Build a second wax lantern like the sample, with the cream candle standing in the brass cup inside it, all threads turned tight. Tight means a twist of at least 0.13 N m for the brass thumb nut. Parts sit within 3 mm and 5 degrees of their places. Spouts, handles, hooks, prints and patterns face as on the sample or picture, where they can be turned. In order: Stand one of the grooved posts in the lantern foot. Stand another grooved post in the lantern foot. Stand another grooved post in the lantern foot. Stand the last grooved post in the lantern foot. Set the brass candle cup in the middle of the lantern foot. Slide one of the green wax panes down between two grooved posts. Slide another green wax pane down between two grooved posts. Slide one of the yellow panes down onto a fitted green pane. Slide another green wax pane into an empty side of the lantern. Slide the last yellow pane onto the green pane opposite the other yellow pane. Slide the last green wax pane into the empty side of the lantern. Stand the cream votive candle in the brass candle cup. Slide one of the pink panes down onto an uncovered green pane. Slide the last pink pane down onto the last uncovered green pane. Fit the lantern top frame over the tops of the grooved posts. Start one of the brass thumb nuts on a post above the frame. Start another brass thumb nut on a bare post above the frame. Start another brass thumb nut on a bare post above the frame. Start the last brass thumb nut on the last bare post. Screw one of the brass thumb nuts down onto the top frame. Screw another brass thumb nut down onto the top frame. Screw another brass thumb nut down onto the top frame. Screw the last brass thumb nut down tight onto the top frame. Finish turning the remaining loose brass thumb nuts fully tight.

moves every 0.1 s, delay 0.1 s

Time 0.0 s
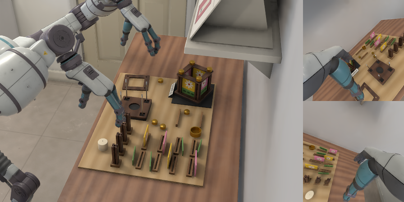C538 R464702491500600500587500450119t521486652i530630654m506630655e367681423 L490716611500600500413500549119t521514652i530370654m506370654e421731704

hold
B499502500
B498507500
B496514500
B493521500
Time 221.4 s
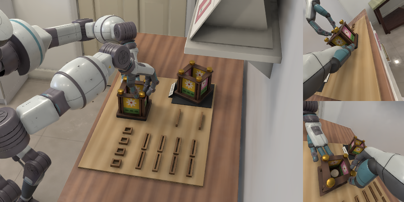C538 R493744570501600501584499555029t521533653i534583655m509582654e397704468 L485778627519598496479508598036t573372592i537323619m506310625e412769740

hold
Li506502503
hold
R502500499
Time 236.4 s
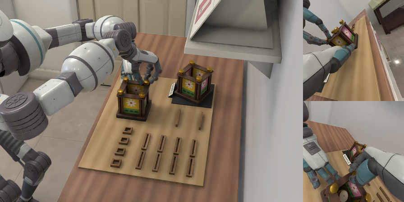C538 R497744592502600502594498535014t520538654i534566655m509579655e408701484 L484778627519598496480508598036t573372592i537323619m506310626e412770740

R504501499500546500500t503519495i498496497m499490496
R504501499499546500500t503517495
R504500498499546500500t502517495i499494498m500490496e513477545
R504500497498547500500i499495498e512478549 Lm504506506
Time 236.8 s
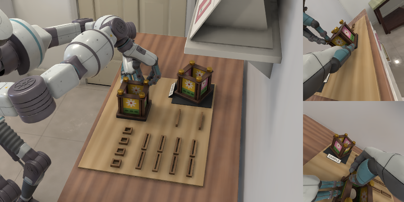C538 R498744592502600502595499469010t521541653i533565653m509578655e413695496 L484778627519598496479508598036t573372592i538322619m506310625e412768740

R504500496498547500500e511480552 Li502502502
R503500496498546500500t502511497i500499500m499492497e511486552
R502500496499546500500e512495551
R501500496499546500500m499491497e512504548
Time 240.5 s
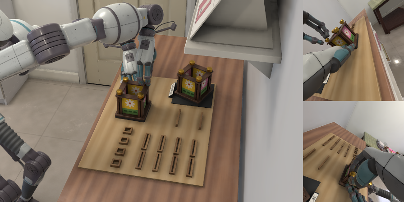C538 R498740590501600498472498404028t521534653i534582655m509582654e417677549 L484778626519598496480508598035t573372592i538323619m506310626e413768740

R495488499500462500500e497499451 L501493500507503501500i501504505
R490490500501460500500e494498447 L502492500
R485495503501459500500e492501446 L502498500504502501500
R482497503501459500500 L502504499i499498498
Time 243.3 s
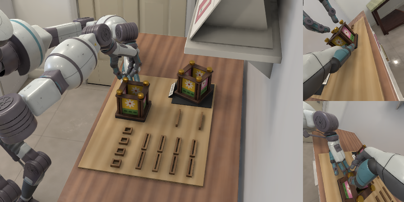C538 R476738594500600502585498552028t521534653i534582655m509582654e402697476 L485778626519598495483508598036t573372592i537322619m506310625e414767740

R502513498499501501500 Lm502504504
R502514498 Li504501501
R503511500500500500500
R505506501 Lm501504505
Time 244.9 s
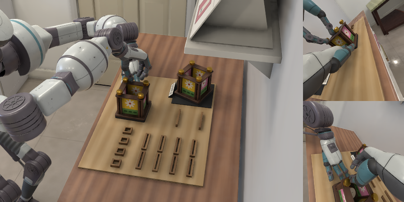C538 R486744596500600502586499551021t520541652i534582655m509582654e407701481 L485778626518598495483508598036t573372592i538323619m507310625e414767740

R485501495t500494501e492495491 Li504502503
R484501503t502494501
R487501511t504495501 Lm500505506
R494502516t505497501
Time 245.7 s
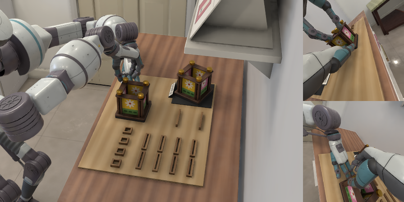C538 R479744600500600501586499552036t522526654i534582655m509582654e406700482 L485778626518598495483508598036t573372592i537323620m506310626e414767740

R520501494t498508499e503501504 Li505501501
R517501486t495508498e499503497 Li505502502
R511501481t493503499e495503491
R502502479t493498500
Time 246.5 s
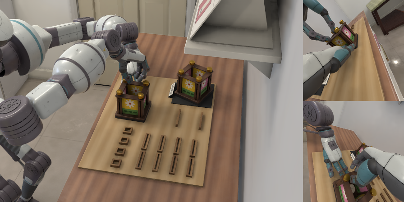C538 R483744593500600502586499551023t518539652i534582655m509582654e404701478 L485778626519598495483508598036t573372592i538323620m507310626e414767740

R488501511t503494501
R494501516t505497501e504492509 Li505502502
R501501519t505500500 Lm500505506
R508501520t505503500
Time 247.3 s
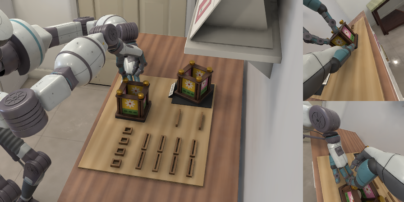C538 R483744603500600501586500551030t523532653i534582655m509582654e409699485 L485778626518598495483508598036t573372592i538323619m506310625e414766740

R510501477e493502488 Li505502502
R500501475t499500500
R490501478
R483501484t499499500
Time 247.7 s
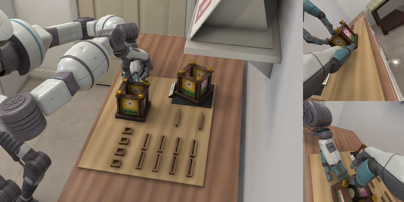C538 R487744595500600502586499551028t522534653i534582655m509582654e406701481 L485778626518598495483508598036t573372592i537323619m506310625e414767740

R479501495 Lm500506507
R478501505
R484501509e498492501
R493501505e499495501
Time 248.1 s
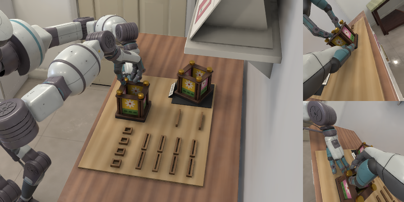C538 R479744592500600502586499551028t521534653i534582655m509582654e403701476 L485778626518598495483508598036t573372592i538323619m506310625e414767740

hold
hold
hold
Li505502503
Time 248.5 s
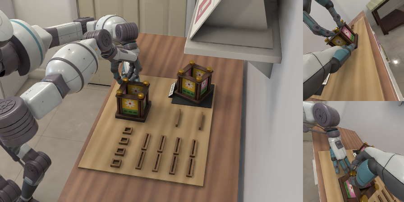C538 R476744594500600502586499551028t521534653i534582655m509582654e402700476 L485778626518598495483508598036t573372592i538323619m506310625e414767740

hold
R502500500
Li505501501m500507507
Li505502502
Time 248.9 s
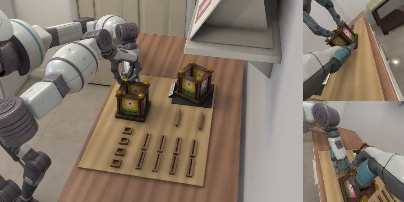C538 R477744594500600502586499551028t521534653i534582655m509582654e402700476 L485778626518598495483508598036t573372592i538323620m506310625e414767740

hold
Li505502501
R501501499 Li505500500
R500501501 Li505501501m500506507
R499501503501500499500
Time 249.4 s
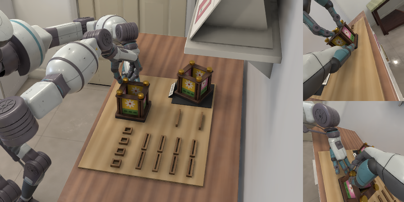C538 R477744594500600502586499551028t521534653i534582655m509582654e403700476 L485778626518598495483508598036t573372592i538323619m506310625e414767740

Li505500500
Li505501501
Li505500499
R501501499 Lm499507508
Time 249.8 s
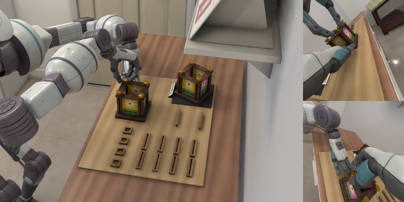C538 R476744595501600502586498551029t521534653i534582655m509582654e403700476 L485778626518598495483508598036t573372592i538322619m506310625e414767740

Rt500502500i500498500m500498500 Li505501501
R499501499t500505500i500495500m500495500 Li505502501
R499502500i500495500m500495500
Rt500505500i500495500m500495500 Li505502501
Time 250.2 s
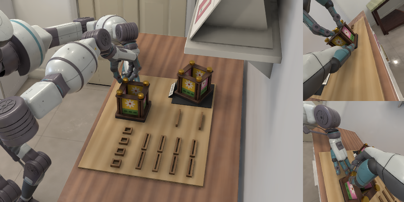C538 R476744595501600502586498551024t521536653i534580655m509580654e402700476 L485778626518598495483508598036t573372592i538322619m506310625e414767740

R501501499t500501500i500495500m499500500 Li505503503
Rt501499500i500495500 Li505502502m500507507
R501501499500502500500i500494500
R502501499500511500500i500494500 Li505502503
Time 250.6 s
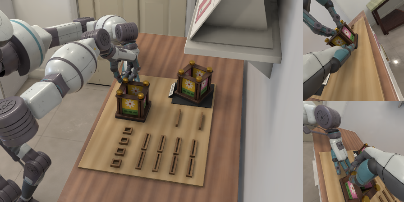C538 R475744595501600502586498551018t521538653i534574655m509579655e402700476 L485778626519598495483508598036t573372592i538323619m506310626e414767740

R502501500500521500500i500494500
R502501500500531500500t500501500i500498500e502470519 Li505502503
R503501499500539500500t500508498i499497498m500496498 Li505501502
R503501499499542500500t501514496i499495497m500493497 Li505501501
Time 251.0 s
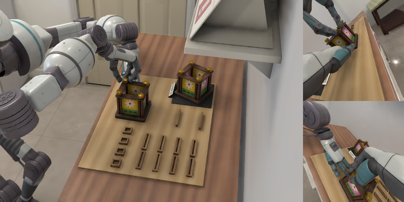C538 R476744595501600502597498525016t522537653i534567655m508579655e403693481 L485778626519598495483508598035t573372592i538323620m506311626e414767740

R504501498499543500500t501517495i498493497m500491497e512472543
R504500497499543500500t501515496e511473545 Li505501501m500507508
R503500497499543500500e512478547
R503500497499543500500
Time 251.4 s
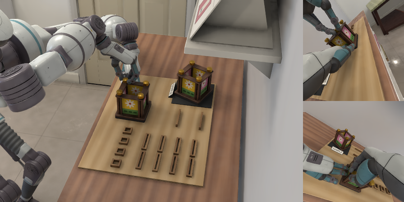C538 R477744595502600502593498463011t522541653i533566654m509577654e407681497 L485778626518598495483508598036t573372592i538322619m506310625e414766740

R503500496498543501500
R502500496498542501500e513496544
R501500497499542500500e511498541 Li505501501m500508509
R501500497499543500500 Lm500509509
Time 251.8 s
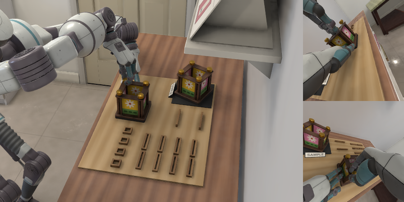C538 R477744594502600499553499415011t523540653i533566654m509577654e413678515 L485778626518598496483508598036t573372592i538322619m506310625e414766740

R501500496499543501500e506496538
R500500497499542501500e498482541
R499499497499541500500t500513496i499496499m500494498e494478540 Li504501501
R500499497499535500500m500494498e494484532
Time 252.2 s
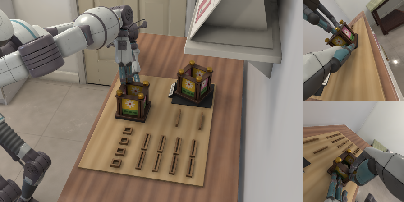C538 R477744594501600498492498400004t523544652i532563653m509574653e415676531 L486778626519598495484508598036t573373592i538322619m507310625e414767740

R500499498500527500500t499513496e496490523
R499499498500515500500t499513496i500497499m499493498 Lm500509510
Ri500496499
R499500499501500501500 Li503501501m499509510
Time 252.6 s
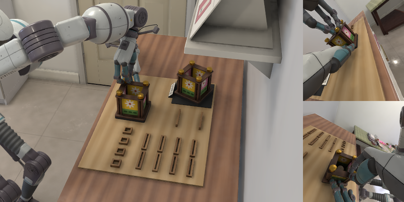C538 R477744593500600496453497412003t524545652i532561653m509575654e414671542 L485778625518598495484508598036t573373592i538322619m507310625e414766740

Rt499514496
Rt499511497i499498499m500494497 Lm499510510
Rt500504499i500499500m500498499 Li503502501
R499501499t500501500i500501500m500499500
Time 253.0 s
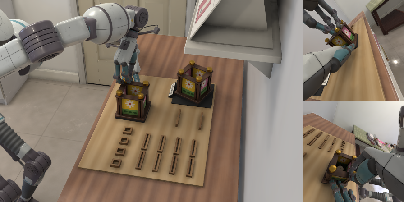C538 R477744593500600496452497412005t524543653i533561653m509576655e414671542 L485778625519598495484508598036t573373592i538322619m506310625e414767740

Rt500500499m500500499
Ri500501500m500500499 Li503503503
Rt499501499i500502500m500500499
Rt499500499i500504500m500502499 Li502503503
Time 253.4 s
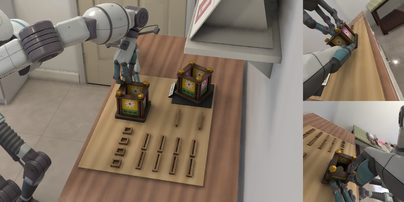C538 R477744593500600496452497412009t524540653i533562653m508578655e414671541 L485778625519598495484508598036t573373592i538323618m506310625e414767740

Rt498495500i501512501m500506500
Rt497491500i502521501m500509499 Li502503503
Rt497490500i499521501m500505500 Lm500509510
Rt498495500i499512501m501500500 Li503502503
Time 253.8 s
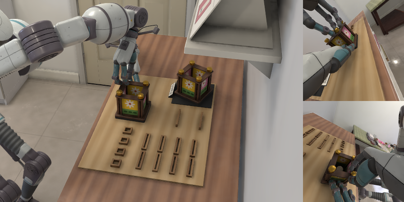C538 R477744593500600497453497412028t522533653i535578654m508585654e414671541 L485778625519598495484508598035t573373592i537323619m505311626e414766740

Rt499501500i499502501m501497500 Li503502503
Rt500503500i500498500 Li503503504
Ri500497500m500499500 Li503502504
Li503502503
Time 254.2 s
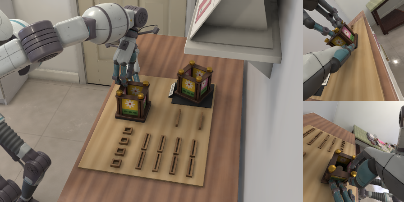C538 R477744593500600497453497412031t521532653i533583654m509583654e414671541 L485778625519598496484508598036t573373592i537323619m506310626e414766740

Lm501509510
Li503501501
Lm501509509
Lm501508508
hold
Li503501501m501509509
hold
R502499499
R502491499e494490505
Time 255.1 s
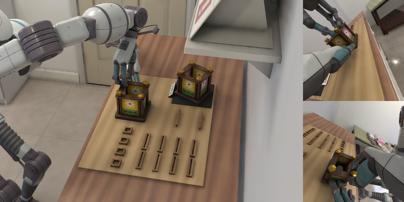C538 R477744593500600497453497412029t521533653i533582654m509583654e414671541 L485778625519598495484508598036t573373592i537322619m506310625e414766740

R501483499500497500500e490483506 L501506499
R500481498500482500500e492488490 L500500499m501509510
R499484496500465500500e497500467 L500494499508499501500
R499488491501457500500e499507453 L500493498507499501500i503501501
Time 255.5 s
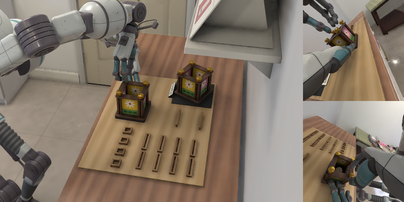C538 R477738593500600497463497407029t521533653i533582654m509583654e411667541 L485778626518598496484507598036t573373592i538323619m506311626e415765740

R498491488501456500500e497509447 L499496498m501507507
R496495486501457500500 L498502499i501499499m500506506
R495498484501457500500 L498509499
R495499482501456500500e480500442 L499513499i501499497m500505504
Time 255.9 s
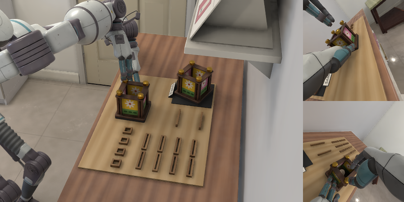C538 R476734588501600498526498404029t521533653i533582654m509583654e409669520 L485776625518598500483503598033t573373592i539326623m507314630e417761740

R495500481501456500500e477505439 L499515498i501499498m501505504
R496500480501456500500e476512437 L500514498i502498497m501505504
R496502480501456500500e476520437 L500511498m502506506
R497501481502457500500e475526438 Lm502507508
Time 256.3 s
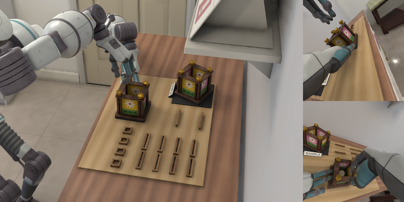C538 R474733581502600499580498440029t521533653i533582654m509583654e400672495 L485778625519598496482507598035t573373592i537323619m505311626e414766740

R497503482502457501500e477535442
R498505484502456501500e479539449 Lm503507508
R499509487502456501500e483542457 Li503500500m503506507
R500512491502458501500e490544467
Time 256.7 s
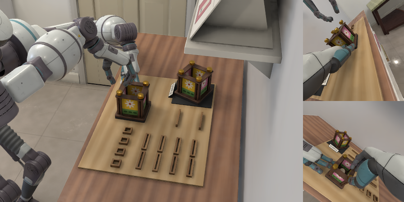C538 R472734574502600500600498501029t521533653i533582654m509583654e391684471 L485778625519598495482508598035t573373592i537323619m505311626e414767740

R501514495502461501500e497544477 Li504500500m503506507
R502511497502475501500e500529488
R502505498502490501500 Lm504506506
hold
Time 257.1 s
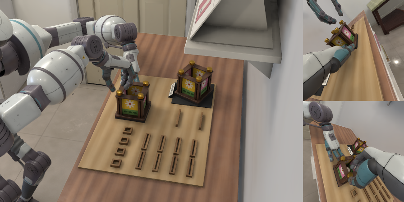C538 R471738572501600501586498551029t521533653i533582654m509583654e388700461 L485778625519598495482508598035t573373592i537323619m506311626e414767740

Li503499500
R502502499 Lm503505506
hold
R502502499
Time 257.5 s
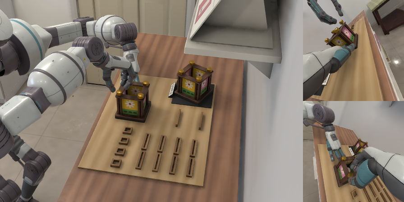C538 R471738572501600502585498553029t521533653i533582654m509583654e388701460 L485778625519598495482508598036t573373592i537323620m506311626e414767740

R502502499
hold
R501502498
hold
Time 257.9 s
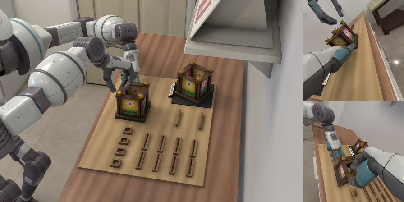C538 R471738572500600502585498553029t521533653i533582654m509583654e388701460 L485778625519598495482508598036t573373592i537323620m506310626e414767740

hold
R501506499
R501511499499501501500 Li503500499
R502514498
R502513499500500500500 Li504499498
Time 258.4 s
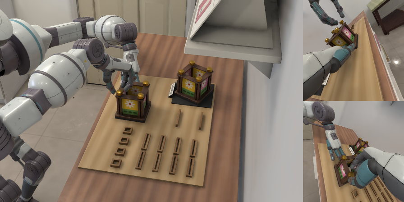C538 R471741572500600502585499552029t521533653i533582654m509583654e389702460 L485778625519598495482508598036t573373592i537323620m506311626e414767740

R504509501
R506503503 Li503500499
R504501509 Li503500500
R502501514t500502500 Li503501501
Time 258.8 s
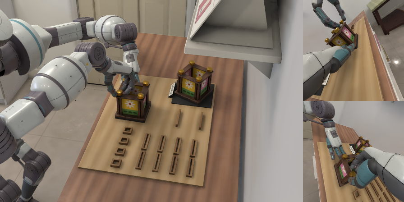C538 R473744573500600502585499552030t521532653i533582654m509583654e390704461 L485778625519598495482508598036t573373592i538323619m506310626e414767740

R506501515e510494512 Lm503505505
R512501513t501506500
R518501506t500508499 Lm503505505
R520501499t498508499 Li503501502
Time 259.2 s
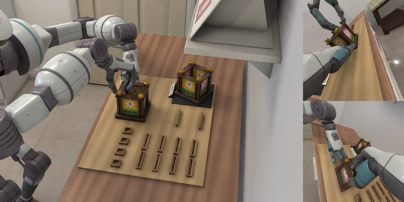C538 R474744579500600501585499552033t523529654i533582654m509583654e394702465 L485778625519598495482508598035t573373592i537323619m506311626e414767740

R518501490t496506499 Li503501502
R513500483t494502500
R505500480t495498500 Li503500501
R497501480t495495500e489502488
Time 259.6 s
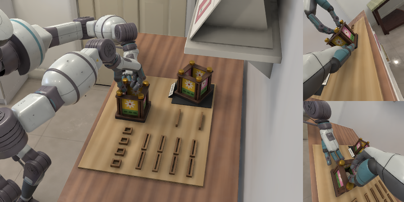C538 R481744577500600502585499552022t523540652i533582654m509583654e396704467 L485778625519598495482508598036t573373592i538322619m506310625e414766740

R490502485t497493501e486499486
R485502491t499492501 Li503500499m503506507
R484501498t502492502 Li503500500
R485501506t504493502 Li504499499
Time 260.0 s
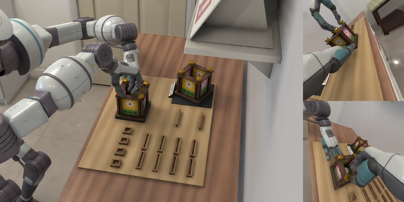C538 R477744571500600502585499552025t516537652i533582654m509583654e391704462 L485778625519598495482508598036t573373592i537322620m507310625e414767740

R490501513t506496501 Li504500499m502506506
R496501517t506499500 Li503503502
R505501516t505502500 Li504500499
R512501513t504505500
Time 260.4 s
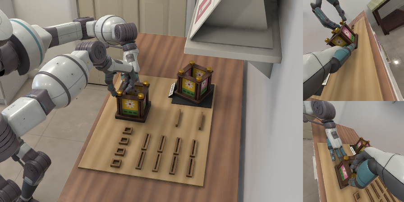C538 R473744576500600502585499552035t520527654i533582654m509583654e392703463 L485778625519598495482508598035t573373592i537323621m506311626e414767740

R517501506t502506499 Li504499497
R519501499t500507499e507499508 Li504499497
R517501491t498506499 Li504499497
R513501484t494505499 Li504500497m503505506
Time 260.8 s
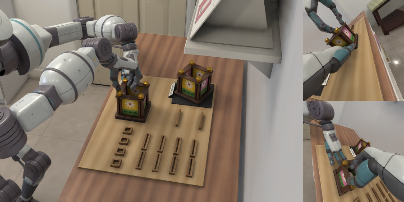C538 R478744580500600502585499552031t527531654i533582654m509583654e396703467 L485778625518598495482508598035t573373592i537323620m506311626e414766740

R506500480t493501499
R497501480t494497500 Li503502499m503505506
R489502484t495494501 Li503501499m502506507
R484502490t498492502
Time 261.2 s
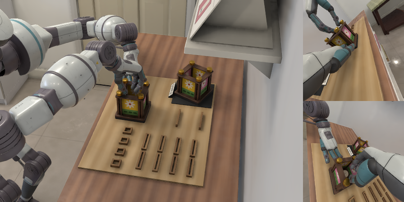C538 R481744573500600502585499552021t521541651i533582654m509583654e394704464 L485779625519598495482508598036t573373592i538322617m507310625e414766740

R483502499t501491502e491495493 Li502501500
R484502506t503492502 Li502501501
R486502506t505496501
R489502502t506499501 Li501500502
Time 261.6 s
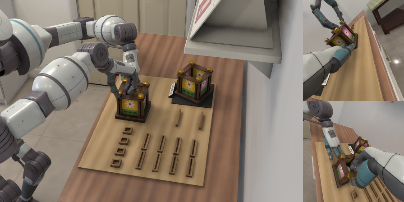C538 R474744572500600502585499552031t516531653i533582654m509583654e390703461 L485778625519598496482508598036t573373592i539323617m506310626e414767740

R495501499501500500500t503502500 Lm503506507
Rt501503499 Li500501502
R501501499500500500500t500503499 Li500501502
Li500502503m503505506
